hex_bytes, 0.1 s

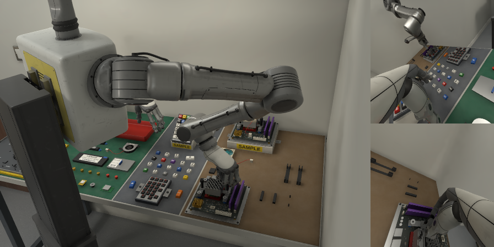R 89 806 938, 1 100 -2, 70 -2 -71, 1, tips 18 39 122, 19 64 123, 7 49 68, -11 46 61. L -215 747 1274, 0 100 0, -76 0 65, 104, tips 9 10 133, 25 -112 135, 7 -113 135, -11 -113 131. Base. Camera 880, -4 51 86, 100 7 0

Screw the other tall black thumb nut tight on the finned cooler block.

8008008007F1801800FFF800800800800800800800800800800800800800800800800800800000800800800800800800800800800800800800800800800
